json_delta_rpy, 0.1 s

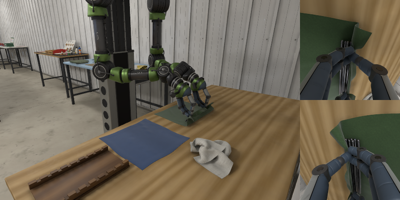R 531 -56 902, 42 0 -91, -91 0 -42, 0, tips 0 -6 146, 12 5 147, -12 4 148. L 531 93 902, 42 0 -91, 91 0 42, 0, tips 0 5 146, 12 -1 147, -12 -4 148. Base. Camera 980 -808 1279, -65 68 -34, 73 69 -1

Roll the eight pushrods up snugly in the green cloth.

{}
